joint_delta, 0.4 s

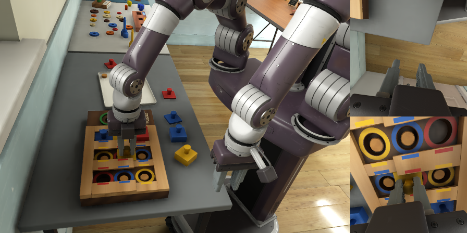R joints -16 37 26 78 1 39 -56, 492 -60 65, -1 0 -100, 95 -31 -1, 20. L joints 0 4 34 116 1 27 -109, 347 189 122, 0 0 -100, -95 32 0, 33. Torso joints 635. Base. Camera 701 445 603, -46 -65 -60, -86 50 12

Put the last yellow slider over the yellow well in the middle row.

R538601440377497579465490 L500499500501500500500500 B500500500
